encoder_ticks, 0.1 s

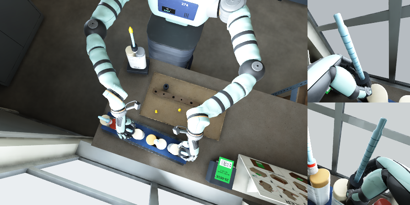R joints 98 34 -76 57 93 -57 81, 712 -22 251, 5 46 -89, 99 -12 -1, 36, tips 12 16 104, 18 64 106, 4 64 106. L joints 91 51 -72 69 77 -77 124, 728 222 251, 34 -33 -88, -68 -73 0, 36, tips 13 -15 105, 18 -63 106, 3 -63 105. Torso joints 229. Base. Camera 721 90 1061, -20 -7 -98, -31 95 0
3159,2432,1188,2694,3102,1403,2966,36,12,16,104,18,64,106,4,64,106,3085,2626,1225,2836,2920,1177,3464,36,13,-15,105,18,-63,106,3,-63,105,229,0,0,2048

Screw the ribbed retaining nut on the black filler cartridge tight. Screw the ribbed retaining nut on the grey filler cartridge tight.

3124,2415,1268,2622,3215,1409,2695,36,13,16,104,17,64,106,4,64,106,3108,2586,1204,2816,2923,1056,3642,37,13,-14,105,18,-63,106,4,-63,105,229,0,0,2048
